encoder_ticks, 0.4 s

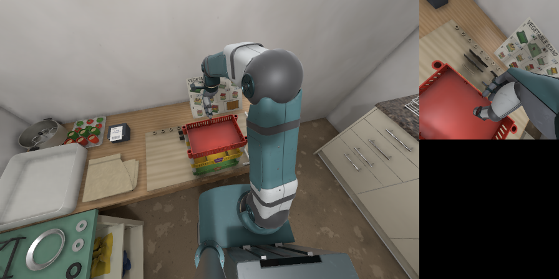R joints -15 24 97 58 3, 506 136 345, -58 -12 -80, 79 16 -59, 28, tips 21 15 125, 22 58 124, 4 59 122. Torso joints 778. Base. Head -4 58. Camera 9 169 895, 53 -3 -84, -6 -100 0
1879,2326,3153,2706,2084,28,21,15,125,22,58,124,4,59,122,778,0,0,2048,2007,2704

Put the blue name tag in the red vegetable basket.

1879,2326,3153,2706,2084,20,28,12,125,21,46,119,5,48,116,778,0,0,2048,2007,2704
